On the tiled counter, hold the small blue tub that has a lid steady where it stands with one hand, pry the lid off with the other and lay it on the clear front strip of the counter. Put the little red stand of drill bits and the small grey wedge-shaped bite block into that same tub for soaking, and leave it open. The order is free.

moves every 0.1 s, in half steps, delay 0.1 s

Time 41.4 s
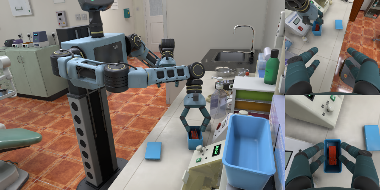C522 R545611423493587452401500514038t519473631i519527631m481525629r481473629e474557433 L527587489490571430401500514070t519543631i519457631m481457631r481543631e526596587

hold
hold
hold
hold
R498482500
R496464499
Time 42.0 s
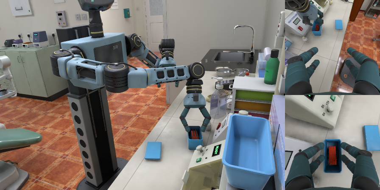C522 R545611423493587452401500514038t519473631i519527631m481529631r481471631e474557433 L527587489490571430401500514070t519543631i519457631m481457631r481543631e526596587

R494442501
R489430502
R478420508
R464416516
R449418521e475450463 Le501500496
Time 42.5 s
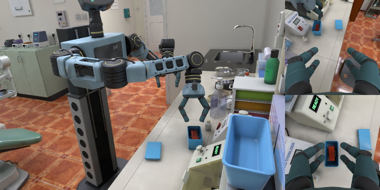C522 R544599424493587452401500514038t519473631i519527631m481529631r481471631e474552431 L527587489490570430401500514070t519543631i519457631m481457631r481543631e526596587

R440424527e473440462
R442438526e473438468
R452456519e478450477
R469474512e488466489
R483488505
